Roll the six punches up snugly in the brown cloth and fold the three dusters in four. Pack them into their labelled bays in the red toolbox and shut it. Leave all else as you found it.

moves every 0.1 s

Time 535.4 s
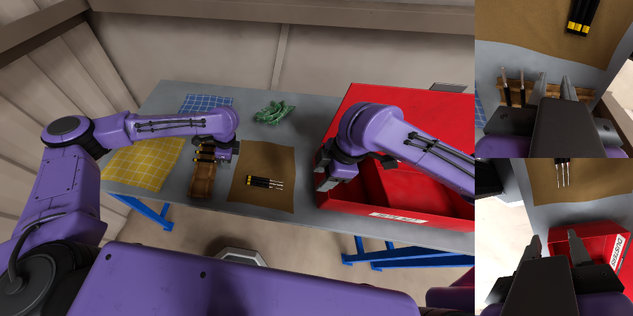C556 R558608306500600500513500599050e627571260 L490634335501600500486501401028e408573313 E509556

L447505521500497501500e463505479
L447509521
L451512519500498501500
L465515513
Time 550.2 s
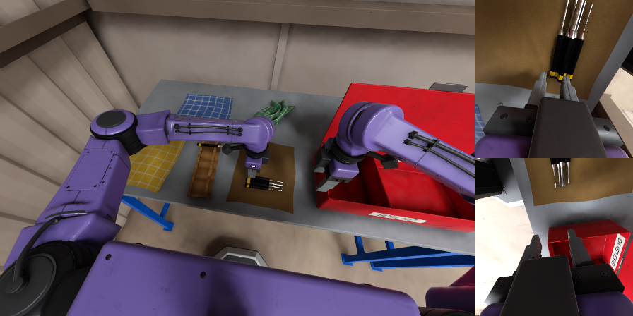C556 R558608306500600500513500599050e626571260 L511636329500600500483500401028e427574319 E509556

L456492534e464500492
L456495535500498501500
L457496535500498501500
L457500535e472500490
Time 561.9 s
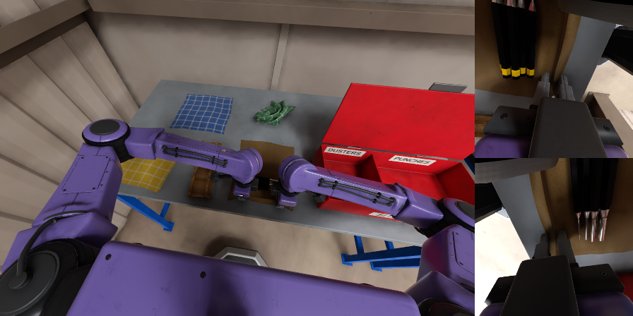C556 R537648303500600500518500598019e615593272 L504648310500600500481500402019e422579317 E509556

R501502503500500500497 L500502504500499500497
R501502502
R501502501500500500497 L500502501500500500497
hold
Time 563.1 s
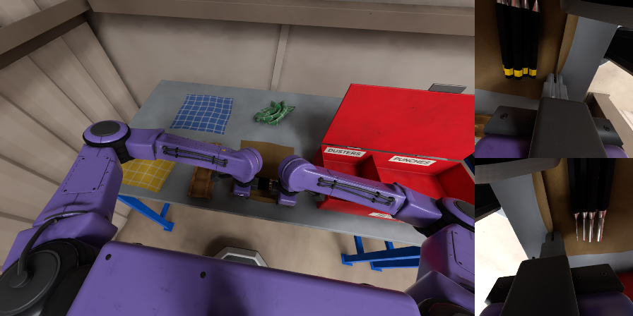C556 R537648304500600500518500598002e615593272 L504648310500600500481500402003e421580317 E509556

R500502500500500501497
R500501500 L499500500
R501499500499500500500 L500498501
R501496501498500500504 L500496501499500501500
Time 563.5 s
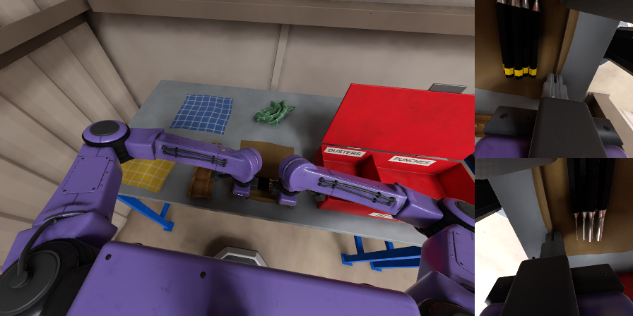C556 R538648304500600500518500598002e615593272 L504648310500600500482500402003e421580317 E509556

R500492502497500500500 L500492502497500501500
R500489503496500501500 L500489502496500501500
R501488504494500501500e497496506 L501488504494500501500
R502489506491500501500 L501489506492500502500
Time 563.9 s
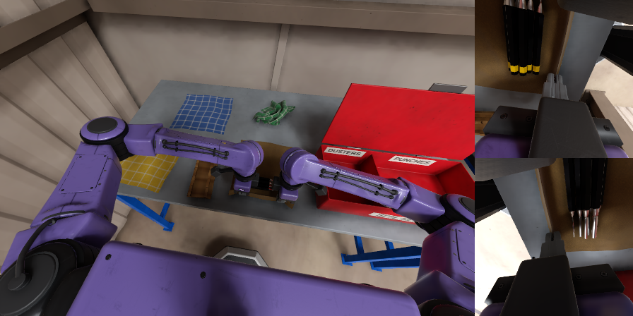C556 R538644305499600494518506598002e615590273 L504644311499600494481494402003e422577317 E509556

R502490508490500502500 L502490508489500502500
R501491510489500502500 L502491509488500502500
R501493509489500502500 L502493509488500502500
R501494509489500502500 L502494509489500502500
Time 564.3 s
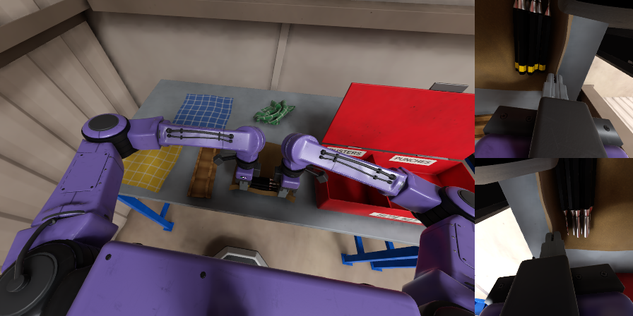C556 R538641308497598480518521596002e613588276 L505641314496598479482479404003e424576318 E509556

R502495508489500503500 L502495509489500502500e508504501
R502496509488500503500 L502496509489500502500
R502497510488500502500e492498509 L502497509489500502500
R502498510489500502500e490501510 L501498510489500502500
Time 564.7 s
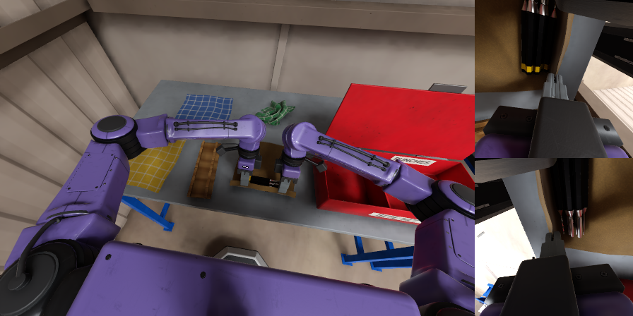C556 R539639311494594465517535592002e610587280 L506639318494594466483465408003e427577318 E509556

R502498511489500502500 L501499510489500502500
R502499511489500502500 L502499511489500502500
R502500511489500502500 L502501511489500503500
R502501511490500502500 L502501511489500503500
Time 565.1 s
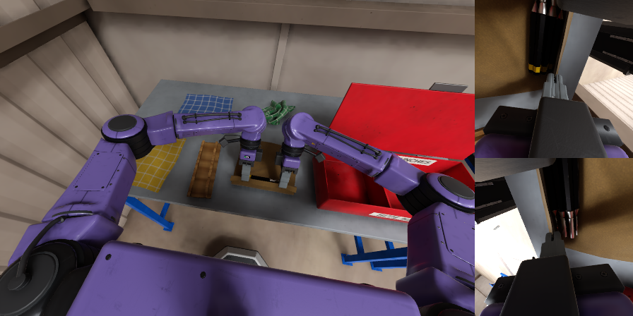C556 R540639315491587452516549586002e606586284 L506639322491587452484452414003e433577319 E509556

R502501511491500502500 L502501510491500502500
R502502509493500501500 L502501509493500501500
R501502506495501501500 L501502507495500501500
R501501503497500500500 L501501504
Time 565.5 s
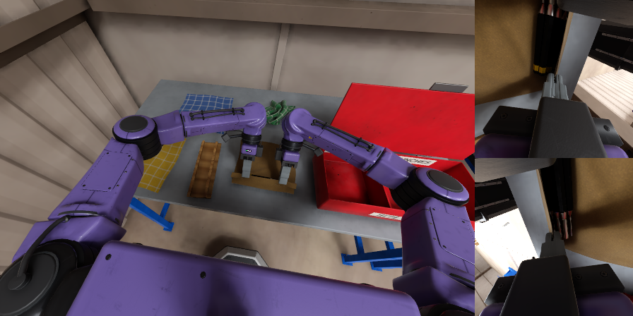C556 R540639319489583445515556581002e602586287 L507640325489583445485444419003e438578319 E509556

R501501502498500500500 L501501502498500500500
hold
hold
hold
hold
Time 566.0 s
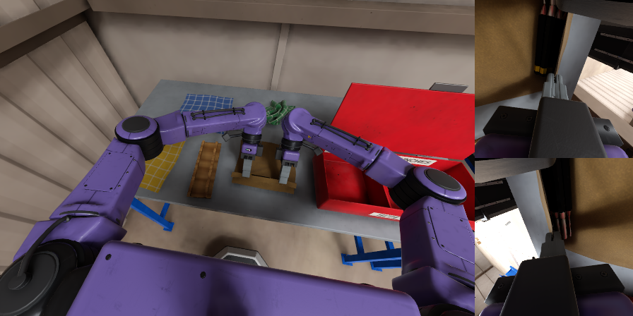C556 R540640319490582444515557581002e601586287 L507640325489582444485443420003e440578319 E509556

R500500501499500500500 L500499501499500501500
R500500503497500501500 L500500503498500501500
R501500506496500501500 L501500506496500501500
R501500508495500501500 L501501508495500501500
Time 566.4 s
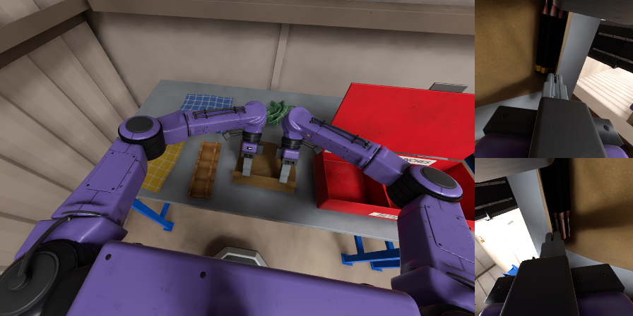C556 R541640320489580441514560579002e600585288 L507640327489580441485440421003e441578319 E509556

R502500509495500501500 L502500509494500501500
R502500509494500501500 L502501510494500501500
R502501510494500501500 L502501510494500501500
R502501510494500501500 L502502510494500501500
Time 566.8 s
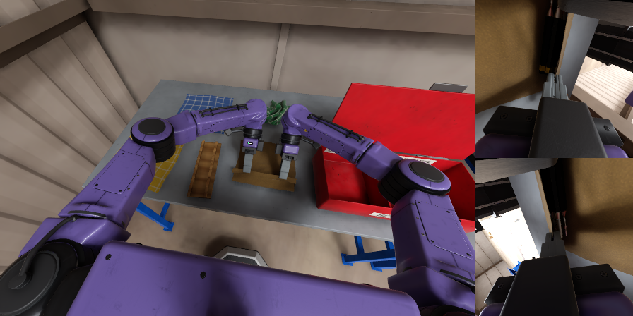C556 R541640323488575436514566574002e595584291 L508640330488575435486434426003e448579318 E509556

R502502510494500501500 L501501510494500501500
R501501509495500501500 L501501508495500501500
R501501507496500500500 L501501506496500501500
R501501504498500500500 L501501504
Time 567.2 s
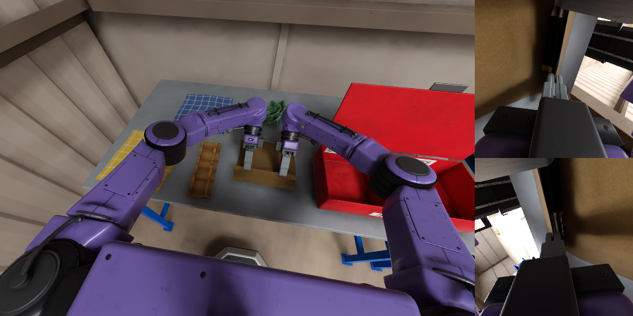C556 R542640327487570430513571569002e590584294 L508640333487570430487429431003e455581317 E509556

R501501502498500500500 L501501503
hold
hold
hold
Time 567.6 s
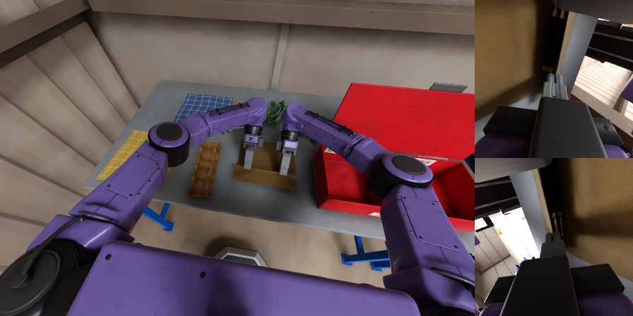C556 R542641327487569429513572568002e589584295 L509641334487570430487429431003e457581316 E509556

L500500500499500500500
R500500500500500500516 L500500500499500500516
hold
hold
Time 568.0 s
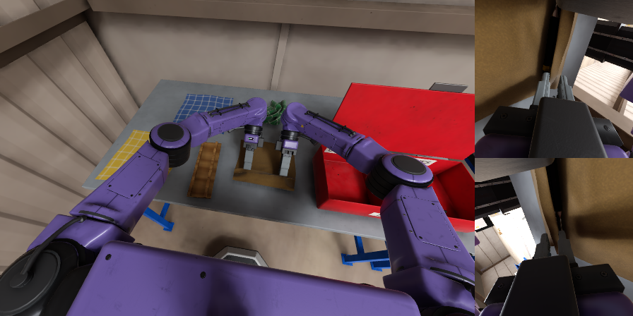C556 R542641328487569429513572568018e589584295 L509641334487569429487428432019e458581316 E509556

hold
hold
hold
hold
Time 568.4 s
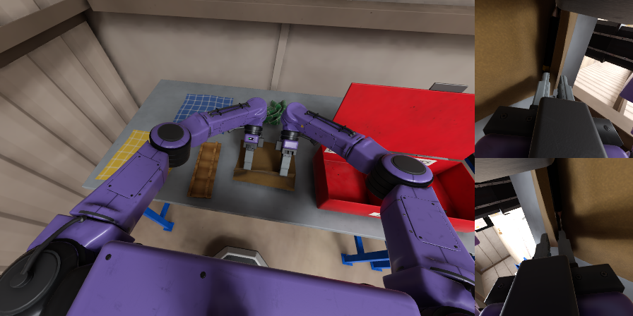C556 R542641328487569429513572568018e589584295 L509641334487569429487428432019e458581316 E509556

hold
hold
hold
hold
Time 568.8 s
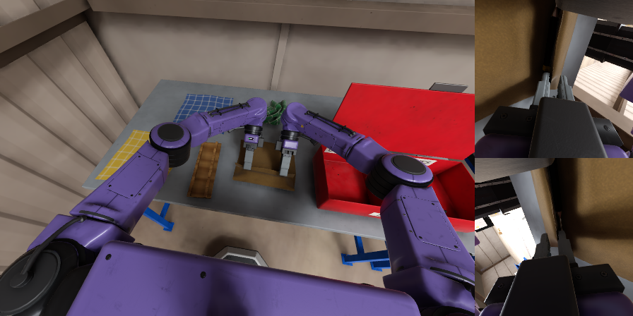C556 R542641328487569429513572568018e589584295 L509641334487569429487428432019e458581316 E509556

hold
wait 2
L500499501
R500499501
R500497503 L500497503501500500500
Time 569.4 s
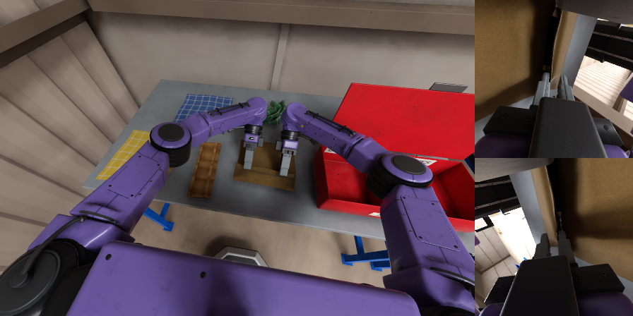C556 R542640328487569429513572568018e588584295 L509640334487569429487428432019e458581316 E509556

R501496505501500500500 L501496505
R501494507502500500500 L501494507502500500500
R502493509503500499500 L502494508503500500500
R502492511505500499500 L502492510504500499500
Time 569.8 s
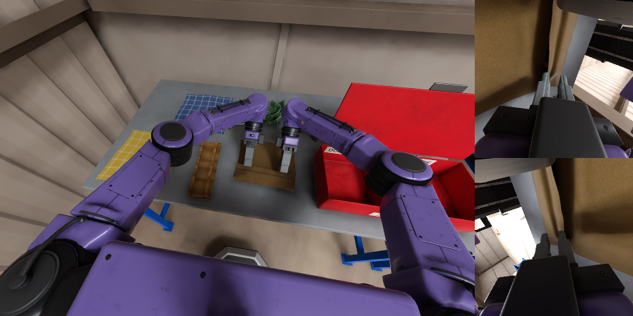C556 R542638331487571431513570570018e587582295 L509638337487571431487430430019e459580316 E509556

R502492511506500499500 L502491511505500499500
R502492511507500499500 L502491511507500499500
R502492510508500499500 L502492510508500499500
R502493508507500499500 L501494508508500498500
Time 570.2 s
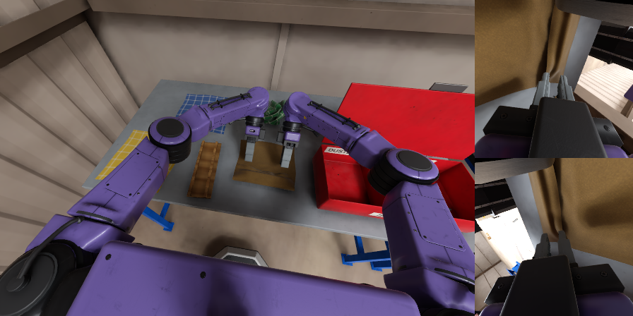C556 R543636334488577437514564575018e588580295 L510636341488576437486435425019e459577316 E509556

R501495506506500499500 L501495507507500498500e491497504
R500496504504500499500 L501497504
R500498503503500499500 L500498503503500500500
L500499501
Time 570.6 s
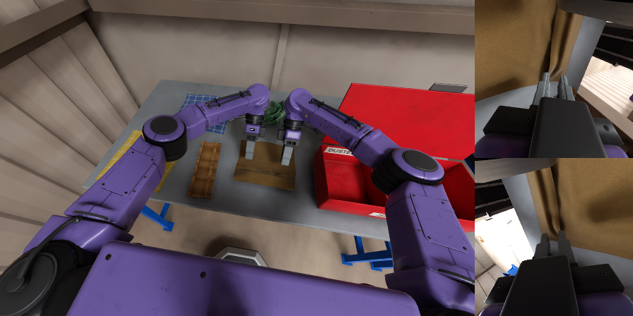C556 R544634336489581442515559579018e589579295 L510634343489581442485441420019e457576317 E509556

hold
hold
hold
R500500501501500500510 L500500502501500499510
R501500503503500500500 L501500504502500499500
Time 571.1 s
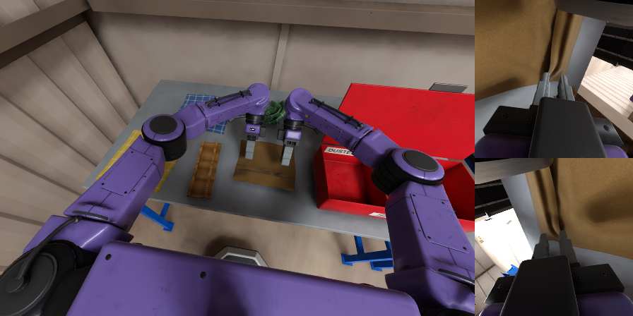C556 R544634336489581442515559580029e590579295 L510634343489581443485442420028e456576317 E509556

R501500508505500499500 L501501508505500499500
R502501512507500498500e500504499 L502501511507500499500
R503501516510500498500e500506500 L503501516510500498500
R504502519513500498500 L504501520512500497500
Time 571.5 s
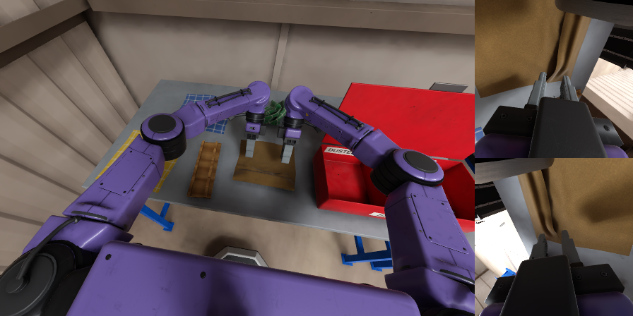C556 R544634339490585448516553583028e590580295 L511634346490585448484447417029e456575317 E509556

R504501522515500497500 L504501522514500497500
R504502523515500497500 L504502523515500497500
R504502523515500497500 L504502523516500497500
R504502523515500497500 L505502523516500497500
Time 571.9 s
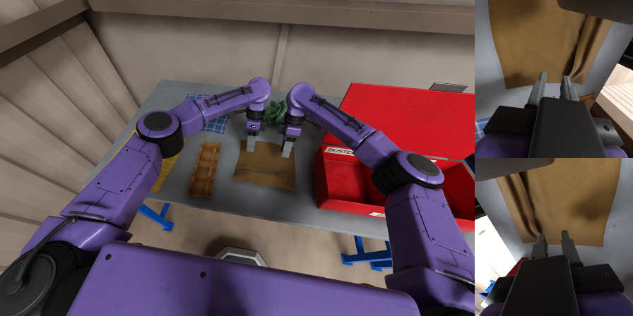C556 R546635349494594466517535592028e591581294 L512635355494594466483465408029e454573318 E509556

R504504523515500497500 L505504523515500497500
R505506523515500497500e503509497 L504506523515500497500e493502501
R505509522515500497500 L504509522515500497500
R504511521515500498500 L504511521515500497500
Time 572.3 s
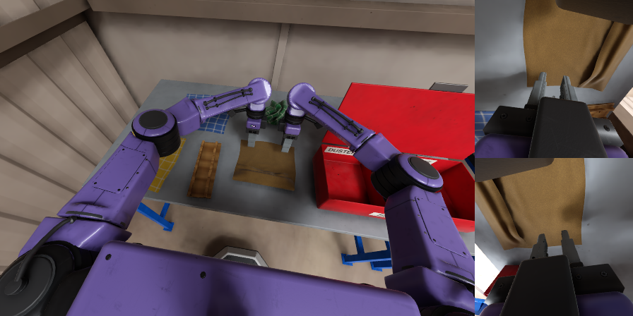C556 R548637357497599484518516597028e591583293 L514637364497599484481484403029e452573318 E509556

R503511518513500498500 L504511518513500498500
R503510515511500498500 L503510515510500498500
R502507510507500498500 L502507510507500498500
R501505506505500499500 L501505507505500499500
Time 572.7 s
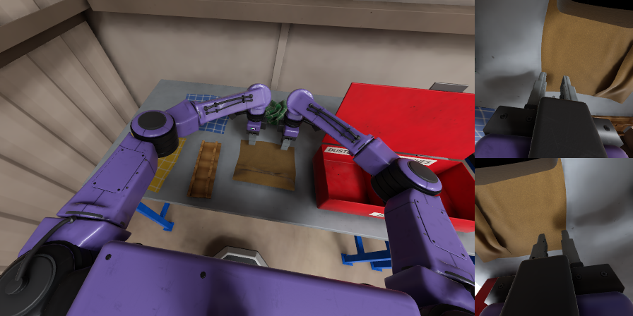C556 R549641363500600498518502598028e592585292 L515641369499600498481498402029e451574318 E509556

R500502503
R500501501
hold
hold
hold
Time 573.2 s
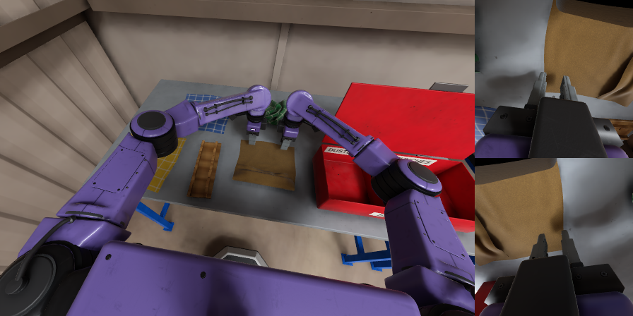C556 R549641364500600500518500598028e593586292 L515641370500600500481500402029e450574319 E509556

R500498497500500500534 L500499497500500500534
R500497493 L500497493
R499494487 L500494486
R499491481e514500492 L501491480
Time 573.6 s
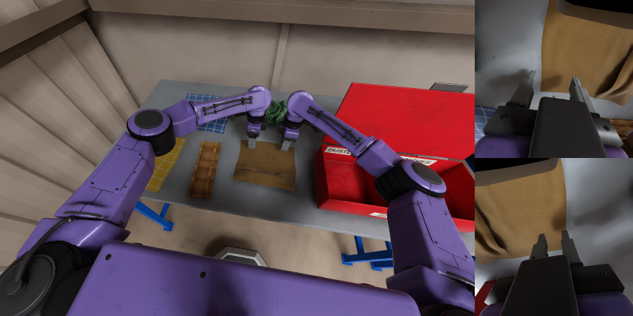C556 R549641361500600500519500598028e595585291 L515640368500600500481500402063e449573319 E509556

R498489473 L502489472e483491502
R499488467 L502488465e480492502
R499490462 L503489460
R499491459 L503491458
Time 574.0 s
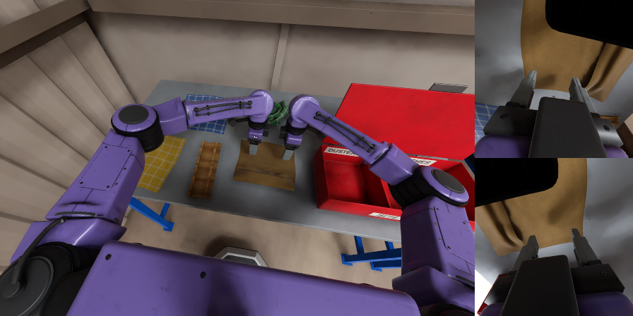C556 R548637350500600501518499598062e603585286 L516637356500600501481501402063e442570319 E509556

R498495457e522498483 L504495457
R498498457 L504499457
R498501457 L504501457e494496500
R499502458 L505502458
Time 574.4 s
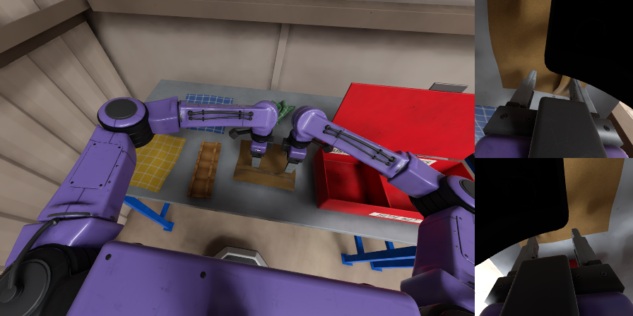C556 R547636335500600501518499598062e611584280 L518636341500600501481501402063e438566319 E509556

R499504460e516501483 L504504460
R499507465 L502507466
R498510476 L501509477
R499510488 L500510488
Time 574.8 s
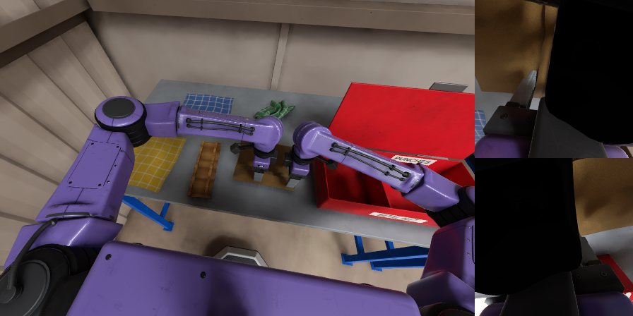C556 R547637323500600501518499598062e616584274 L519637329500600501481501402063e437565320 E509556

R499510496 L500509496
R499507499 L499507499
hold
hold
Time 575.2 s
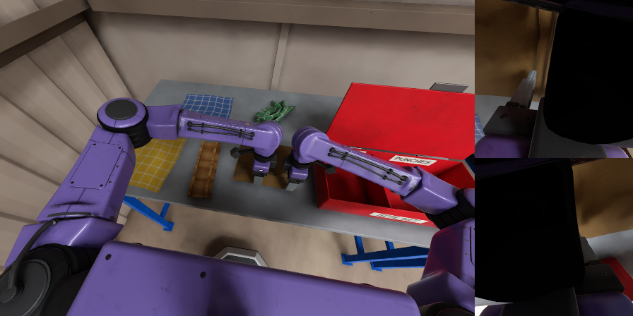C556 R547640321500600500518500598062e616585274 L519640327500600500481500402063e438566319 E509556

hold
R500501500 L500500500
R500502500 L500501500
R500503500 L500503500
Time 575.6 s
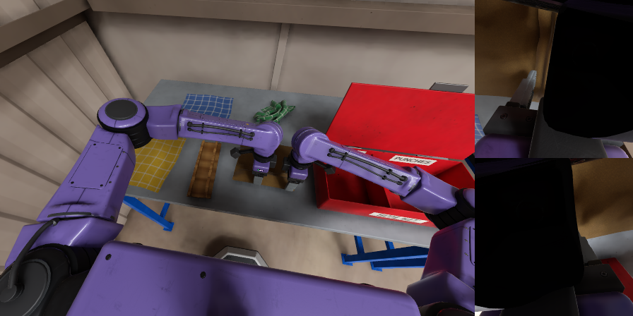C556 R547641321500600500518500598062e616585274 L519640327500600500481500402063e438567319 E509556

R500505499 L500505500
R500507499 L500507499
R500509499 L500509499
R500509500 L500510499
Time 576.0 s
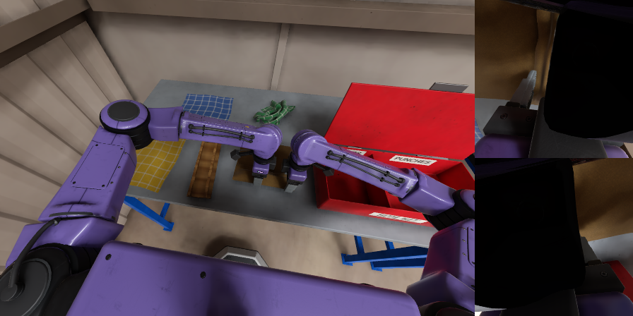C556 R547643321500600500519500598062e616586274 L519643327500600500481500402063e438568319 E509556

R500509500 L500510500
R500508500 L500508500
R500507500 L500506500
Re499506499 L500504500
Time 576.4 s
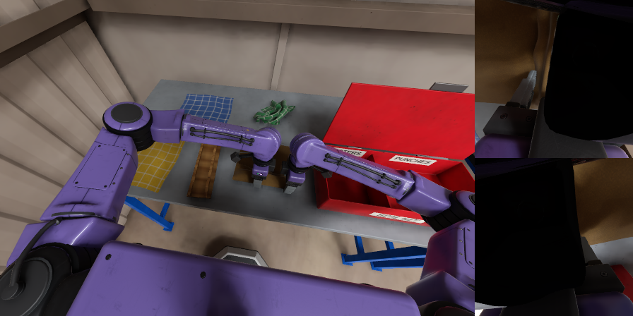C556 R547646321500600500519500598062e616587273 L519646327500600500481500402063e438569319 E509556

R500502500 L500503500
R500501500
hold
hold
hold
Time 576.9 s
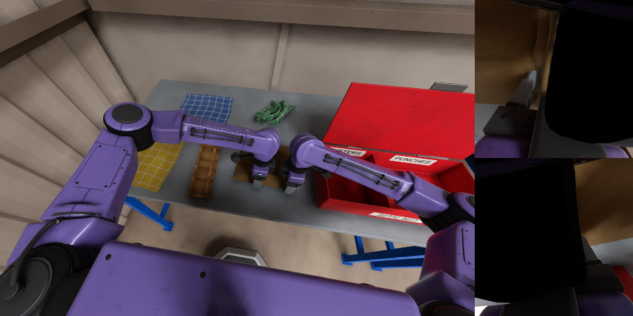C556 R547647321500600500518500598062e616588273 L519647327500600500481500402063e438569319 E509556

R500500499500500500497 L499500499500500500497
L499500498
R499500498500500500497 L499500497500500500497
R499500498 L500500497
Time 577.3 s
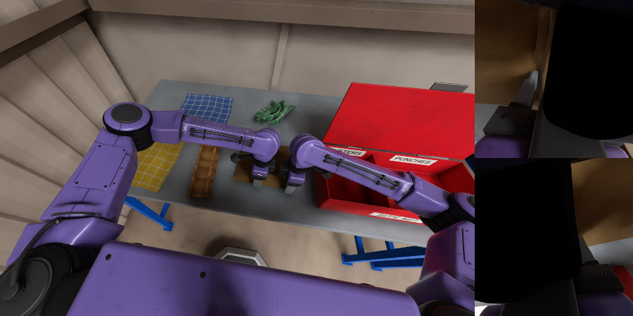C556 R547647320500600500518500598057e616588273 L519647326500600500481500402057e438569319 E509556

R499500498500500500497 L500500497500500500497
R500499498 L500500497
R500499498500500500497 L499500498500500500497e498504501
R500500499
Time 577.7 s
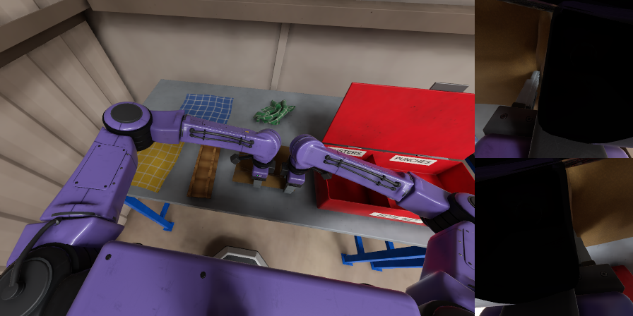C556 R547647320500600500518500598051e616588273 L519647325500600501481500402052e438569319 E509556

R500500500500500500497 L500500500499500500497
L500500500
R500500500500500500497 L500500500500500500497
hold
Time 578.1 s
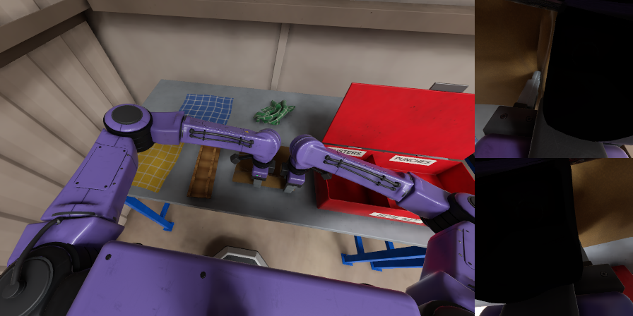C556 R547647320500600500518500598045e616588273 L519647325500600500481500402049e438570319 E509556

R500500500500500500497 L500500499500500500497
hold
L500500499500500500497
hold
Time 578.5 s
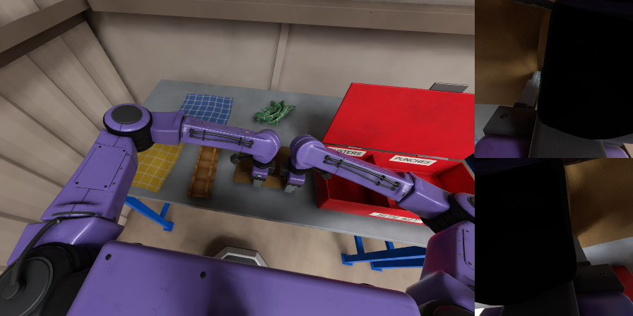C556 R547647320500600500519500598042e616588273 L519647325500600500481500402048e438570319 E509556

hold
hold
R500500499500500500503 L500500500
R500500499500500500510 L500500500499500499509
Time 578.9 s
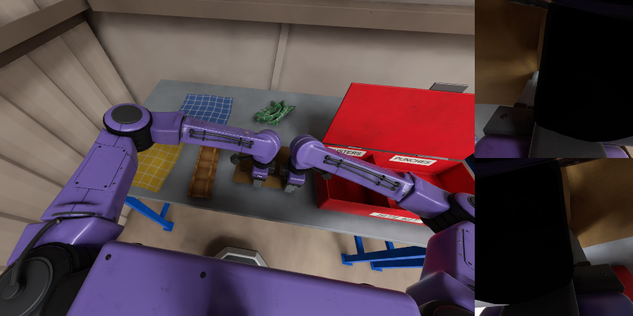C556 R547647320500600500518500598045e616588273 L519647325499600501481501402048e438570319 E509556

hold
hold
hold
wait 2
R500498500 L500499500
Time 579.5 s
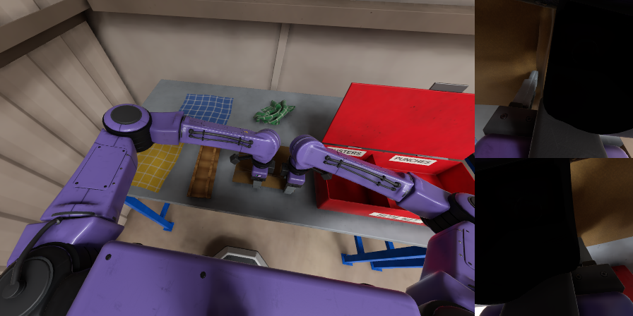C556 R547647320500600500518500598052e616588273 L519647325500600500481500402057e437570319 E509556

R500496500 L500497500
R500493500 L500493500
R500491500 L500490500
R500487501 L500486501
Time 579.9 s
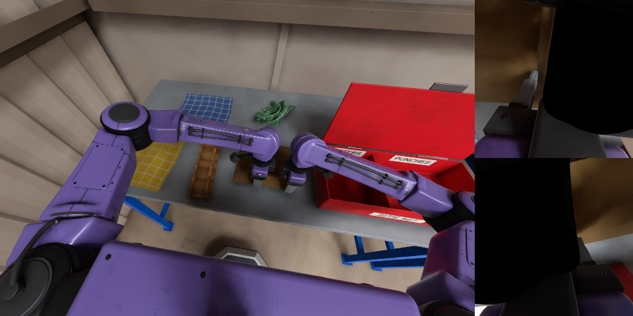C556 R547644320500600500519500598052e616587273 L519644325500600500481500402057e437569319 E509556

R500484503 L500484503
R500482512 L499482513
R501482522e492495511 L498483523e499495500
R501485532e488497514 L497485533e501499499
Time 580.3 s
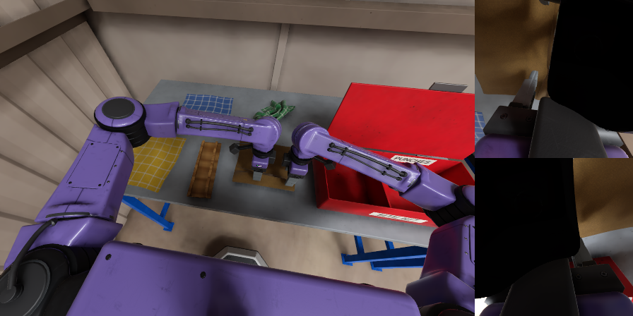C556 R547638324500600500519500598052e615584275 L518639330500600500481500402057e437566320 E509556

R502489535e487498515 L498489535e502501500
R501494526 L498494525e502500500
L499498511e501500500
L500499502e500500500
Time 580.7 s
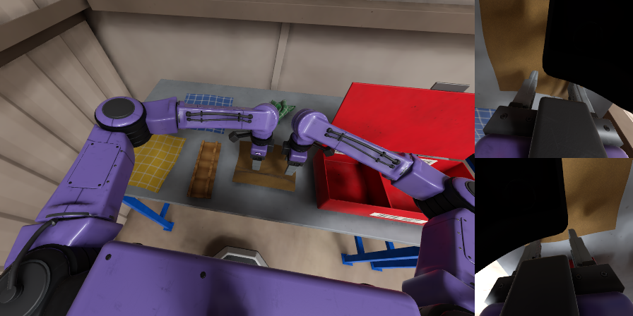C556 R547635333500600500518500598052e612583279 L518635339500600499481500402057e437565319 E509556

Le500500500
hold
R500500503500500500493 L500500503500500500493
R501499515 L499499515
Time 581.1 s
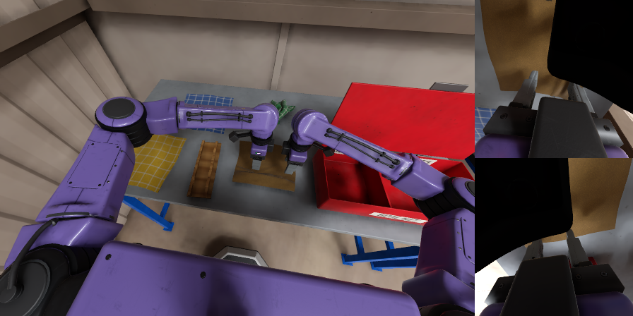C556 R547635334500600500518500598045e612583279 L518635340500600500481500402050e437566319 E509556

R501497528500500500493 L498497528
R502499537e482501516 L497499537500500500493e507507501
R502502540500500500493e479504516 L497502540e512510499
R502507539e478508515 L497507540501500500493e513512501
